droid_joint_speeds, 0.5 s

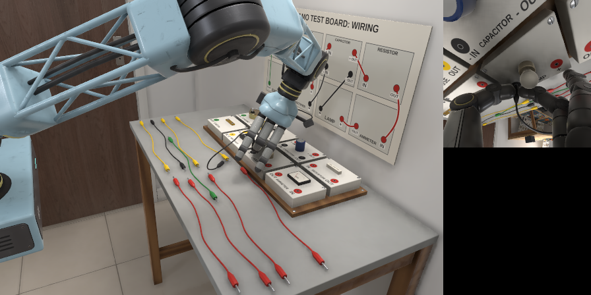R joints 33 64 62 83 144 -79 -15, 736 69 59, -36 21 -91, -68 -73 10, 4, tips 0 -15 159, 30 95 177, 0 12 160, -30 95 177. Torso joints 479. Camera 241 -652 503, 42 79 -46, 89 -46 0

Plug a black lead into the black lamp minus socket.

[0.01, -0.01, 0.01, 0.01, 0.00, 0.00, 0.00, 0.95, 0.000, -0.042, 0.027, 0.000, 0.000, 0.000, 0.000, 0.062, 0.043, 0.000, 0.000, 0.000, 0.000]
